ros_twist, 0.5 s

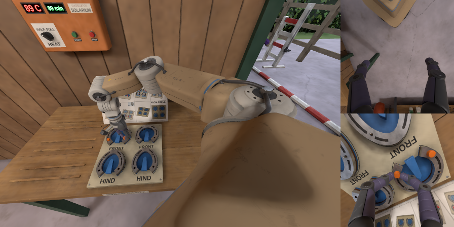R 484 -249 62, 1 0 -100, 100 3 1, 11, tips 0 -14 146, 0 13 146. L 307 314 96, 0 0 -100, -63 77 0, 126, tips 0 74 147, 0 -73 147. Base. Head -56 44. Camera 65 -67 613, 40 -60 -70, -83 -56 0

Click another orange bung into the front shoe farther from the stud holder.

right_twist: {linear: {x: -0.001, y: 0.001, z: -0.005}, angular: {x: 0.00, y: 0.00, z: 0.00}}
right_gripper: {position: 0.000}
right_thumb: {thumb_x: 0.000, thumb_y: 0.000, thumb_z: 0.000}
right_index: {index_x: 0.000, index_y: 0.000, index_z: 0.000}
left_twist: {linear: {x: 0.000, y: 0.000, z: 0.000}, angular: {x: 0.00, y: 0.00, z: 0.00}}
left_gripper: {position: 0.126}
left_thumb: {thumb_x: 0.000, thumb_y: 0.000, thumb_z: 0.000}
left_index: {index_x: 0.000, index_y: 0.000, index_z: 0.000}
cmd_vel: {linear: {x: 0.000, y: 0.000}, angular: {z: 0.000}}
head: {pan: 0.00, tilt: 0.00}
